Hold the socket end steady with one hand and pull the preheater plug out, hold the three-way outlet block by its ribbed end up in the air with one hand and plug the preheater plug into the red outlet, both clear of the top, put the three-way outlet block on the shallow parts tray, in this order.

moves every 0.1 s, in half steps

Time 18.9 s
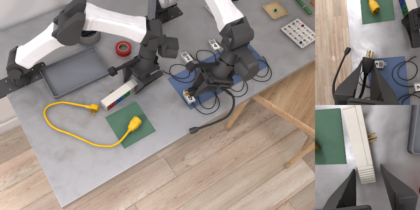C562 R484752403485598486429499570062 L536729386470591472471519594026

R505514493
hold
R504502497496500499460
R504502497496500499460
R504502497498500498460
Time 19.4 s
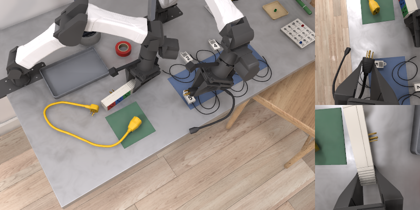C562 R484753403485598484429500570032 L536729386470591472471519594026

R504502497498500498490
R504502497498500498490
R504502497498500498490
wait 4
R504474499507492493500
R506446499514484489500
R514428500520470484500
R520426499518458485500
R526444496510448490500
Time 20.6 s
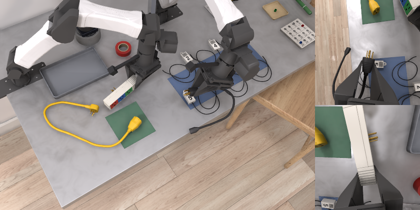C562 R486745402493599489424502565031 L536729386470591472471519594026

R532460495501442494500
R537472492493440497500
R540478487487438498500
R544480486482438499500
R546482484476438500500
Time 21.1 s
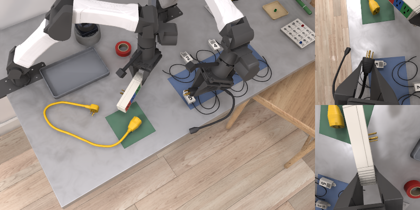C562 R492740403501599488407505537031 L536729386470591472471519594026

R550484483472440501500
R550486483472440503500
R552486485470440503500
R553486487470442503500
R553484489468442503500
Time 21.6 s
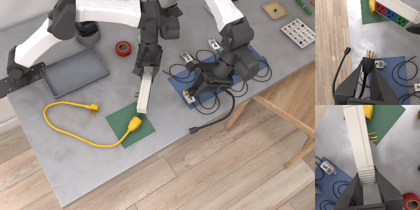C562 R500738402506597477400507504031 L536729386470591472471519594026

R556482493468442503500
R554482495468444505500
R550482496468448505500
R539484493474462504500
hold
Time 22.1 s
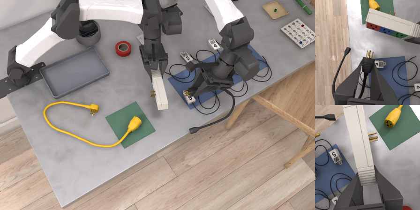C562 R507736403512594467403503474031 L536729386470591472471519594026

hold
R509492490490492500500
hold
R505494493
L502498498
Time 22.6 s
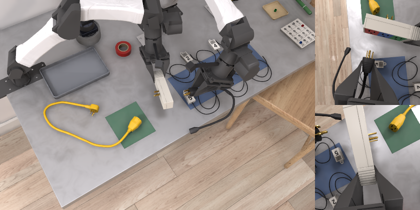C562 R509736403512593464405500469031 L536729386470591472471519594026

L490502490
L475506482498504498500
L465510475498506498500
L458512471
L465514472
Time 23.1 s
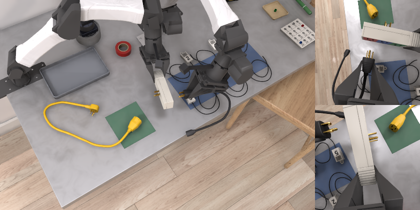C562 R509736403512593464405500469031 L530730383469591472475520595026

L473512474500500500500
L486510480
hold
hold
L503502493
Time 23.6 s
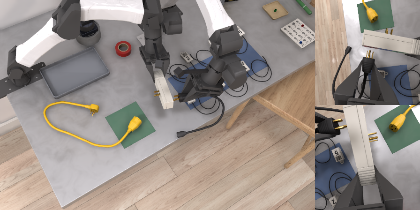C562 R509736403512593464405500469031 L527732381468591473475519595026

hold
hold
hold
hold
hold
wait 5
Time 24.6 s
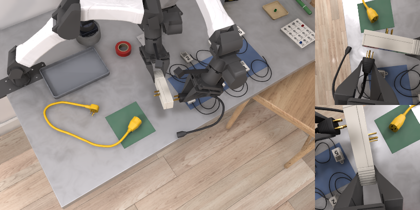C562 R509736403512593464405500469031 L527732381468591473475519595026

hold
hold
hold
hold
L499498492498498498500
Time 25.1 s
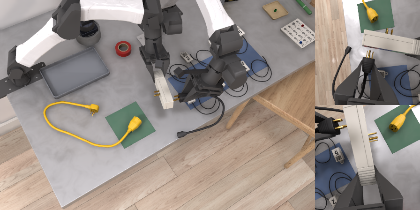C562 R509736403512593464405500469031 L527732381468591473475520595026

L494494491
L490494491
L488494492
L489494494497498496500
R507492495 L491492493
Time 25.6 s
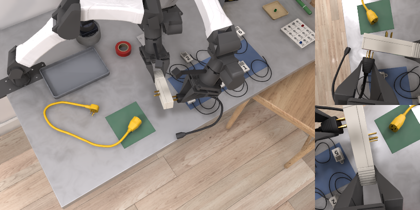C562 R509736403512593464405500469031 L525731381468591473476520595026

R514490498495496495500 L488488492496498501500
R523490502497492492500 L482484491497500505500
R534488506498486488500 L474484492496502511500
R545488513499482484500 L466482494494502513500
R547488514 L467482496494502515500
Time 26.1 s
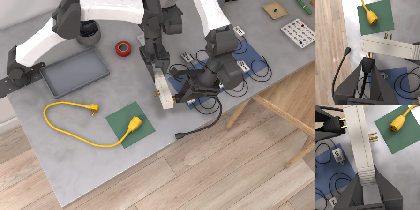C562 R509736402513592463405501469031 L524731380469591472476521595026

hold
hold
hold
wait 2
R569480525502472475500 L452474494496506523500
R593472535502462467500 L434466491493506532500
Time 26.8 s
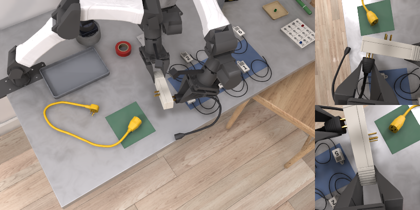C562 R509736402513592463405501468031 L523731380469591472476521595026

R619462545503452459500 L414458494493502542500
R641454553502444453500 L404450496493496552500
R645452552502442451500 L410446493488504561500
R645450550 L417442488483518566500
L419440488483526556500
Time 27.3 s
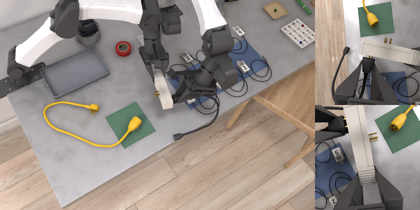C562 R509736403515592465406503467031 L520732380467590471472520594026

L415440490489528540500
L410440497494518523500
L409446503499506516500
L415454511499496531500
L422456509495490552500
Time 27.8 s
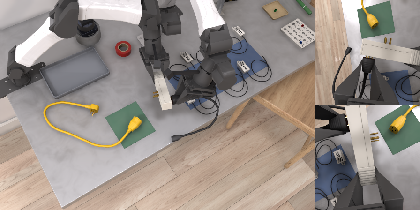C562 R510735402516592464405505468032 L519729378471592472478523595026

L426456505490502571500
L428450496485516578500
L419442488485526565500
L413440489489528542500
L410440493494518523500
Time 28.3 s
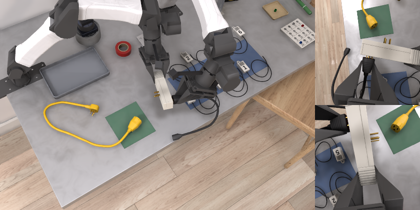C562 R510736403516592465406504466032 L520731379464589472477520595026

L409446501499506516500
L417456510501494530500
L423458511497490551500
L428458504492500570500
L428452496487514577500
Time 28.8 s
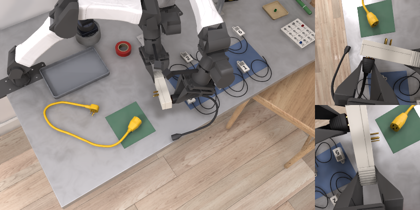C562 R510736404516593466406504467032 L519731380471592472474521594026

L421444487485524565500
L413440489489528544500
L410440495492518526500
L409446501499506516500
L416454508499494531500
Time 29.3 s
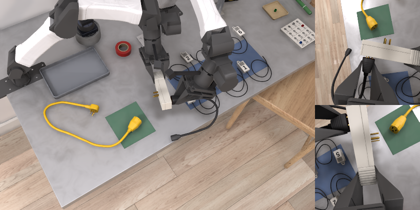C562 R510735402516592464405504468032 L518730378468590472479522595026

L422456509497490551500
L428456504490500571500
L426450496487516577500
L419442488485526565500
L412438487489528544500
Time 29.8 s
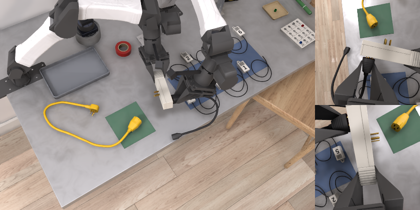C562 R510736403516593466406503465032 L520732379465589472474520595026

L410438493494518525500
L409446501499506518500
L415454511499494531500
L423458511495490552500
L428456504490500571500
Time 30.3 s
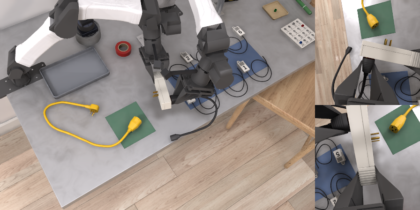C562 R510735403516592465405504468032 L518730379472592471477523595026

L428450496487514579500
L419442488485526565500
L413440489489528544500
L410440495494518523500
L409446501499506516500
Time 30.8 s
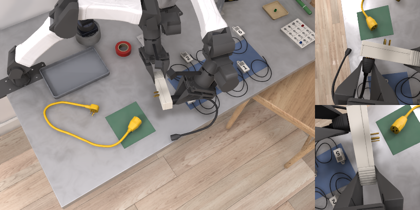C562 R510735402516592464406504467032 L518730378465589472479522595026

L414454509499494531500
L422456509495490552500
L428458506490500571500
L429452498485516580500
L419444490485526565500
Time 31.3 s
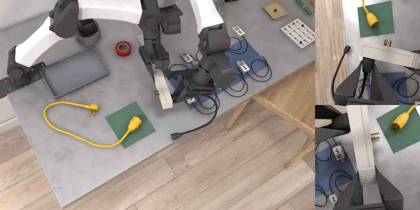C562 R510736404516593466406503465032 L519731380468590471473521594026

L411442489489528544500
L408440494494520523500
L409446499499510516500
R637454554500446455500 L420454506498504527500
R630458551499446460500 L432458506495504543500
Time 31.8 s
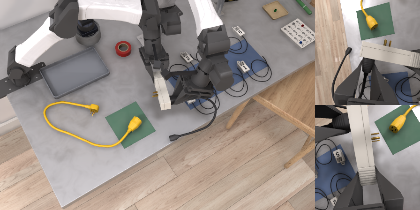C562 R509735403516592464405504468032 L517730378471592472479522595026

R608470538499456470500 L452468506495504543500
R584478526498466478500 L466474504496502537500
R576480519497470480500 L464474500496504533500
R570482518 L457476499
R568482519497472480500 L453476498495506529500
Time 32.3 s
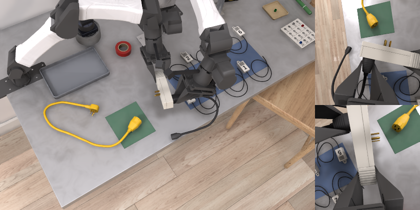C562 R511735403517592465406505467032 L520730379470591472476521595026

hold
hold
hold
R544488511496482489500 L471482499495504521500
R520492501495492497500 L490490500498500513500
R496494490492502503500 L506498501499498504500
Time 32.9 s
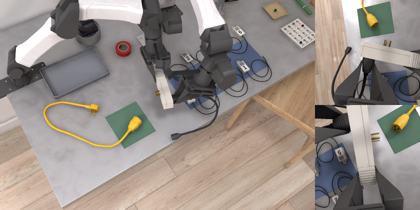C562 R511735403516592465406504467032 L520730379470591472476521595026

R473496482490510512500 L521506503501496496500
R449496474487518518500 L533512504502494487500
R436496470486524523500 L542518507503494483500
R447496475487520518500 L529514503502496486500
R467494485490510510500 L516506499501498492500
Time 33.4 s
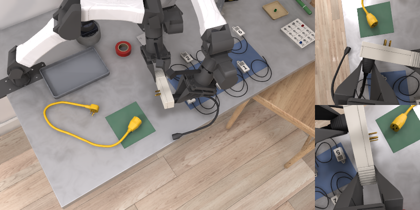C562 R509736402512593464405500470031 L522731380471592472474520594026

R486494490492504503500 L503498495497502496500
R502494498493498497500 L493494493496502501500
R506492499495496497500 L491492493496502503500
L493494495
hold
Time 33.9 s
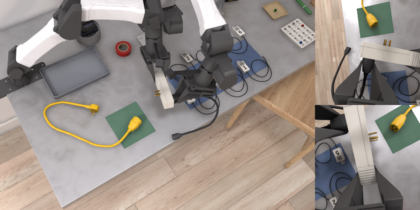C562 R509736403513592463405501469031 L521731380470591472475520595026

hold
hold
L497494496498500500526
hold
hold
hold
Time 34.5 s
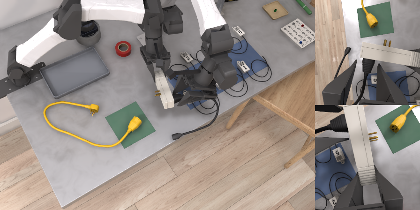C562 R509736403513592463405500468031 L521731380470591472475521595052

L505478503
L514448510
R486486498499506496500 L527426530498506498500
R458476505505516493500 L543418560501516496500
R429462512510528490500 L554436592505528491500
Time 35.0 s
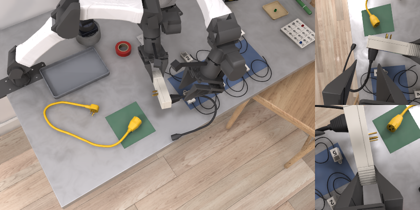C562 R506735403511592464405500470031 L527721381472591469476525594052

R406450518516540487500 L559464618506538487500
R390452523518548487500 L561488634507548483500
R381458527520554486500 L564500639506554477500
R377468529520556488500 L565508633504556475500
R380478535521558490500 L559508620504554475500
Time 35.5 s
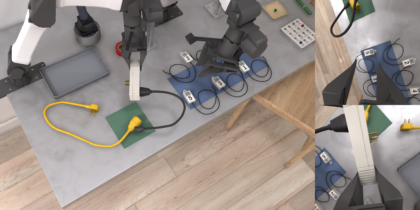C562 R486727407509595472400508494031 L540718402476594476498524597052

R387486538519560493500 L547506595503546479500
R394492545519560493500 L529506562
R397496548517560495500
R395498550518560497500 L505502519
R395500550516560497500
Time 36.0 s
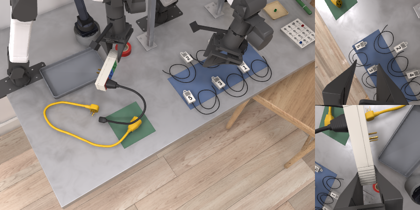C562 R468726416504598481404509526031 L544719411479596480515523596052

R395502550514562500500
R395502550513562502500
R397502552513562504500
R397506550511562506500
R397512548510564509500
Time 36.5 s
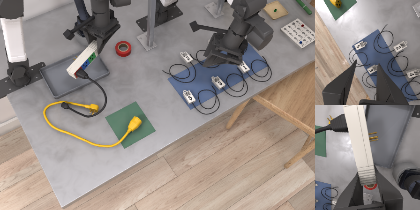C562 R451727425499599488417506555031 L544719411479596481516523596052

R402532543504560511500
R415558537500554514500
R436578529496542515500
R463586521494530511500
R482574515495520507500
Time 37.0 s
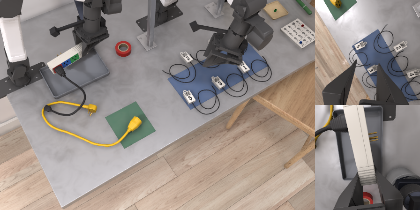C562 R437739429486598487431500573031 L544719411479596481516523596052

R496550511
hold
hold
hold
hold
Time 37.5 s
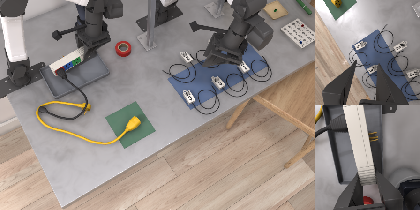C562 R438743431488599488433501574031 L544719411479596481516523596052

hold
hold
R484518499499502506500
R482534501501498506500
R480546501501496506500
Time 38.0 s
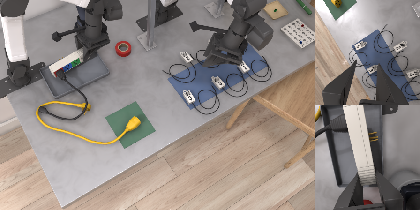C562 R437746430486598487433500574031 L544719411479596481516523596052

R487546504503494504500
R491540506504494501500
R493530505
R495520505504496499500
hold
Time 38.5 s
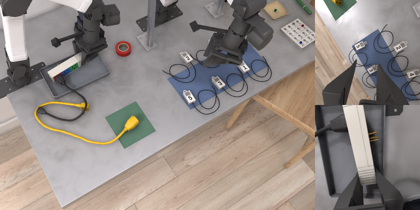C562 R434752430485598487430499571031 L544719411479596481516523596052

hold
hold
R503504506502502498500
R501502504500500500518
R498500502
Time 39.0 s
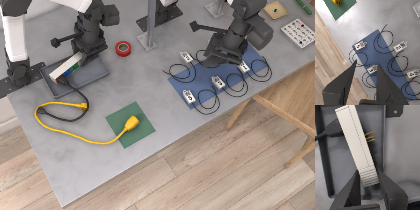C562 R434752430485598486429499571049 L544719411479596481516523596052

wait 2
R500498502
R498480502
R498458502
R496428501502502500500
R489406496502502500500
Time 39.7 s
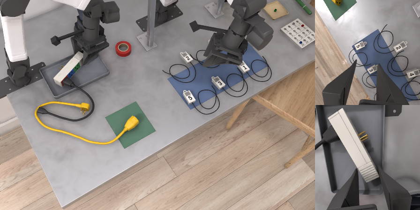C562 R435748430487598488429500571049 L544719411479596481516523596052

R481392485506502497500
R472388476509502494500
R465396472513500494500
R465414472515498493500
R470442479
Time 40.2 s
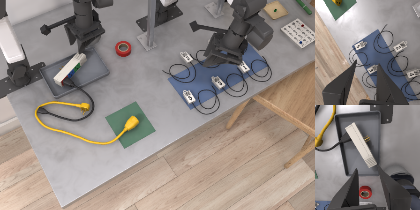C562 R434729428496600495431501572049 L544719411479596481516523596052

hold
hold
hold
R496496501502498502500
hold
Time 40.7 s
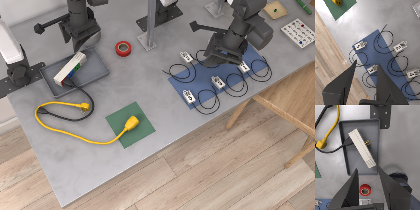C562 R432725426496600497430499571049 L544719411479596481516523596052

hold
hold
hold
hold
hold
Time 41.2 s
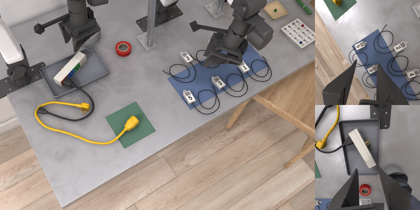C562 R432725426496600497430499571049 L544719411479596481516523596052

done
